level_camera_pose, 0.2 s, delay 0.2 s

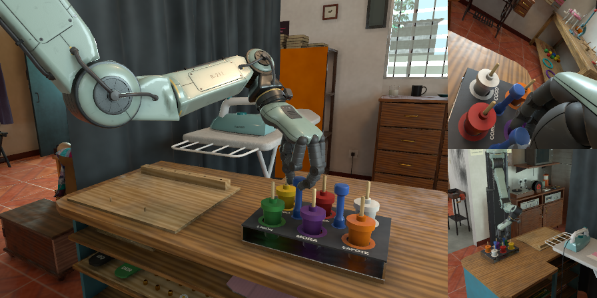R 156 217 620, -1 100 -2, 59 -1 -81, 18, tips 20 37 148, 32 74 150, 8 74 149, -14 51 68. Base. Camera 349, 0 23 97, 100 1 0
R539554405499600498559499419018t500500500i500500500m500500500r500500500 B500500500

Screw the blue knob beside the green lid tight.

R539553405500600498574499432021t500499500i500501500m500501500
